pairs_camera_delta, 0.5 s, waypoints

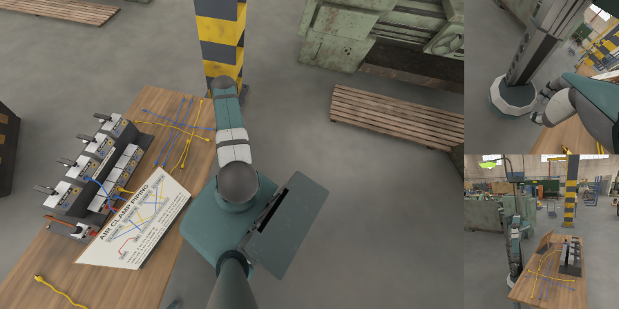R -21 -94 1095, 10 47 88, 0 88 -47, 26, tips 15 26 124, 21 67 125, 4 68 125. Base. Head -51 63. Camera 1811, 0 -45 -89

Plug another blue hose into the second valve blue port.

position x=+0 y=+0 z=+0 rotation rx=+0.0 ry=+0.1 rz=-0.1 grip=-1 thumb thumb_x=+0 thumb_y=-1 thumb_z=+0 index index_x=+0 index_y=+1 index_z=+0 middle middle_x=+0 middle_y=+0 middle_z=+0 | base forward=+134 left=+0 turn_left=-0.1 | head pan=+0.1 tilt=+0.0
